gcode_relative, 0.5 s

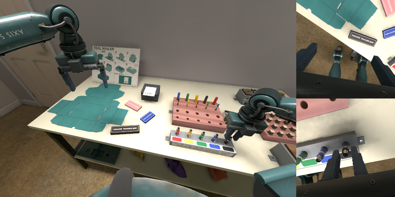R 299 -415 87, 0 0 -100, -39 -92 0, 23. L 506 139 281, 0 0 -100, 0 -100 0, 110. Base. Camera 113 -16 514, 76 -14 -64, -19 -98 0

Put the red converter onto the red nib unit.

T1 G91 G1 X18.1 Y1.7 Z20.9
